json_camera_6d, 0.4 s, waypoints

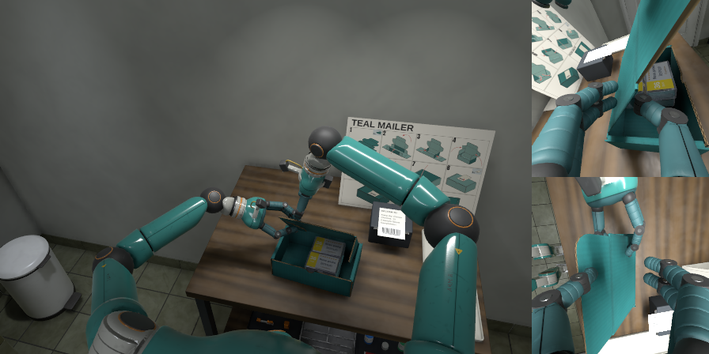R 93 71 1055, -14 62 77, 32 -71 63, 59, tips 0 -38 145, 12 38 147, -12 38 146. L 76 132 1146, 94 30 17, -21 89 -41, 9, tips 0 15 146, 12 -11 147, -12 -11 146. Base. Camera 1791, -6 -75 -65
{"right": {"position": [0.093, 0.071, 1.055], "rotation": [-0.937, -0.336, 0.095, 0.319, -0.712, 0.625], "gripper": 0.059, "thumb": [0.000, -0.038, 0.145], "index": [0.012, 0.038, 0.147], "middle": [-0.012, 0.038, 0.146]}, "left": {"position": [0.076, 0.132, 1.146], "rotation": [0.272, -0.351, -0.896, -0.206, 0.888, -0.410], "gripper": 0.009, "thumb": [0.000, 0.015, 0.146], "index": [0.012, -0.011, 0.147], "middle": [-0.012, -0.011, 0.146]}, "base": [0.000, 0.000, 0.000]}

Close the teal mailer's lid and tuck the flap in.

{"right": {"position": [0.093, 0.073, 1.054], "rotation": [-0.937, -0.336, 0.095, 0.318, -0.711, 0.626], "gripper": 0.061, "thumb": [0.000, -0.040, 0.145], "index": [0.012, 0.038, 0.147], "middle": [-0.012, 0.038, 0.147]}, "left": {"position": [0.076, 0.131, 1.150], "rotation": [0.246, -0.601, -0.761, -0.164, 0.748, -0.644], "gripper": 0.018, "thumb": [0.000, 0.019, 0.145], "index": [0.012, -0.018, 0.147], "middle": [-0.012, -0.018, 0.146]}, "base": [0.000, 0.000, 0.000]}
